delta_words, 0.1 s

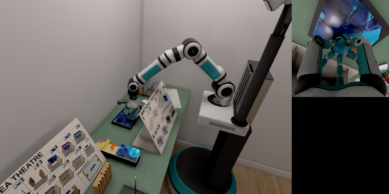R -56 789 960, 0 100 0, 66 0 75, 41, tips 0 -29 145, 28 -9 146, 19 26 145, -16 19 145, -25 -6 145. Base. Camera 841, 2 55 84, 100 -4 0

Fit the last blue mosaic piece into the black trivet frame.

R right 1 down 3 away 1 close 15t500505498i490504496m495494497r506496497l508500497 B500500500
